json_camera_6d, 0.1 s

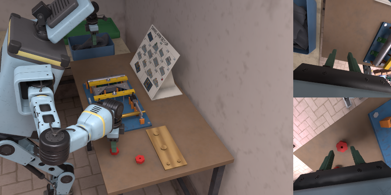R -142 210 1359, -2 81 59, 0 -59 81, 52. L -325 -347 1892, -2 80 60, 33 57 -75, 36. Base. Camera 1036, 2 -80 -60
{"right": {"position": [-0.142, 0.210, 1.359], "rotation": [-1.000, -0.013, -0.015, -0.004, -0.593, 0.805], "gripper": 0.052}, "left": {"position": [-0.325, -0.347, 1.892], "rotation": [0.945, -0.178, 0.276, 0.327, 0.570, -0.754], "gripper": 0.036}, "base": [0.000, 0.000, 0.000]}

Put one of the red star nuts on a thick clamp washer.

{"right": {"position": [-0.145, 0.232, 1.375], "rotation": [-1.000, -0.018, -0.011, 0.002, -0.599, 0.801], "gripper": 0.053}, "left": {"position": [-0.325, -0.347, 1.892], "rotation": [0.945, -0.178, 0.276, 0.328, 0.570, -0.754], "gripper": 0.036}, "base": [0.000, 0.000, 0.000]}
